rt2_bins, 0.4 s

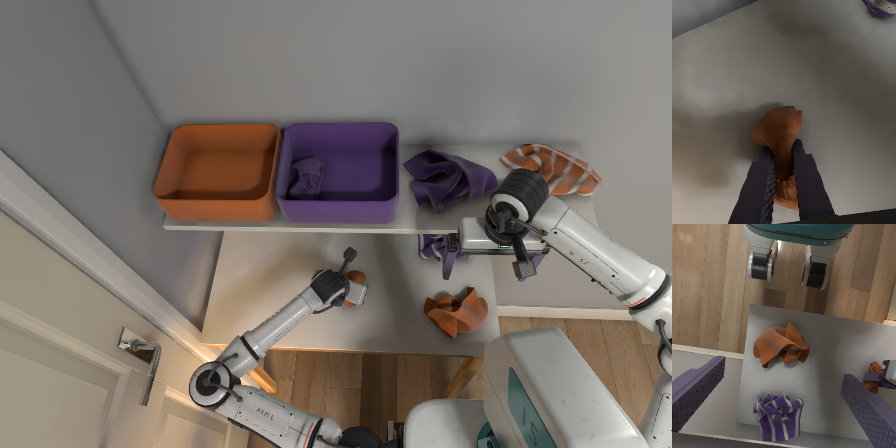R 372 13 1115, 0 0 -100, 0 100 0, 128. L 476 289 778, 38 -13 -91, -32 -95 0, 18. Base. Camera -3 202 1923, 51 11 -86, 6 -99 -8

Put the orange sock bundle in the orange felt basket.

0 128 128 128 128 128 128 0 118 131 146 128 128 132 221 128 128 128
